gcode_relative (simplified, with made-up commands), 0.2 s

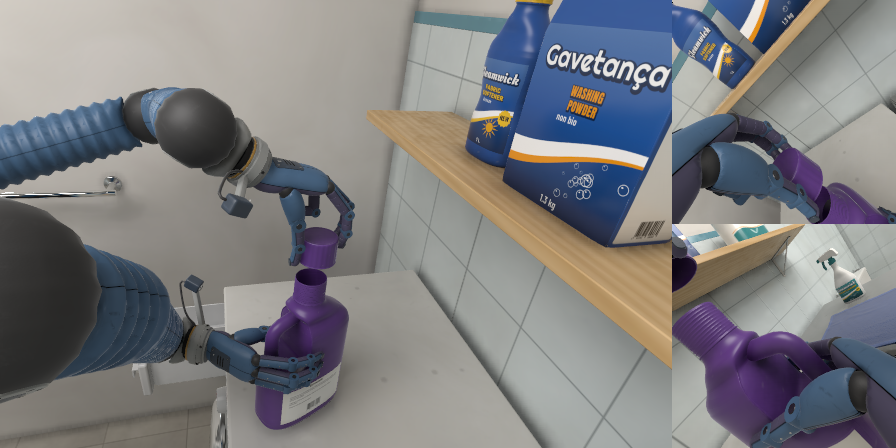R 756 16 162, 95 29 -11, 29 -96 -1, 83, tips 10 4 146, 23 100 143, 6 104 143, -11 105 138. L 768 -10 362, 24 7 -97, -94 -21 -25, 56, tips 15 -8 145, 24 -79 143, 5 -79 143, -10 -36 57. Camera 646 -496 675, 26 84 -48, 96 -25 8

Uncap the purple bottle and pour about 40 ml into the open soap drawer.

T1 G91 G1 X-13.3 Y28.3 Z10.8 A5.0 B2.2 C4.7 S68.4
T1 M100 (thumb) 1.7 -0.1 -0.1
T1 M100 (middle) -1.1 0.6 -0.1
T2 G91 G1 X-1.1 Y1.0 Z2.9 A0.0 B0.0 C0.0 S41.3
